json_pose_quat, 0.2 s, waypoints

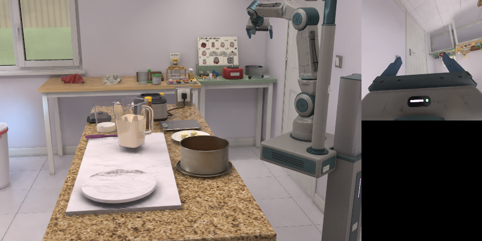R 540 -238 494, 32 -67 -67, 90 44 -1, 110. Base. Camera -907 1671 669, 72 -64 -27, -67 -74 -1
{"arm": {"position": [0.540, -0.238, 0.494], "rotation": [0.344, 0.482, 0.776, -0.219], "gripper": 0.110}, "base": [0.000, 0.000, 0.000]}

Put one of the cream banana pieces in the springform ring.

{"arm": {"position": [0.541, -0.238, 0.494], "rotation": [0.343, 0.482, 0.776, -0.221]}, "base": [0.050, 0.006, 0.253]}
